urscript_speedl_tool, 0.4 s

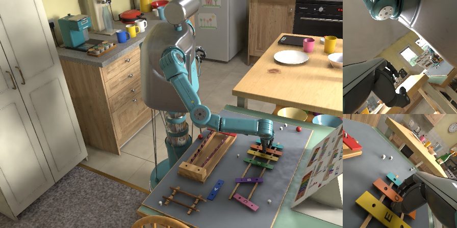R 361 1071 1278, 0 100 0, 52 0 85, 24, tips 15 26 124, 21 65 126, 4 65 126. L 129 917 2020, 50 64 -58, -42 76 49, 19, tips 16 -23 106, 17 -71 108, 7 -44 74. Base. Camera 1098, -5 54 84, 100 9 0

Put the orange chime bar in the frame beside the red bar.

speedl(in_tool([0.001, 0.000, -0.010, 0.00, 0.00, 0.00]), a=5) # right
rq_move(237) # right
set_thumb([0.002, 0.023, -0.009]) # right
set_index([0.000, -0.009, -0.007]) # right
set_middle([0.000, -0.003, -0.005]) # right
speedl(in_tool([0.000, 0.000, 0.000, 0.00, 0.00, 0.00]), a=5) # left
rq_move(203) # left
set_thumb([0.000, 0.000, 0.000]) # left
set_index([0.000, 0.000, 0.000]) # left
set_middle([0.000, 0.000, 0.000]) # left
set_base([0.000, 0.000, 0.000])
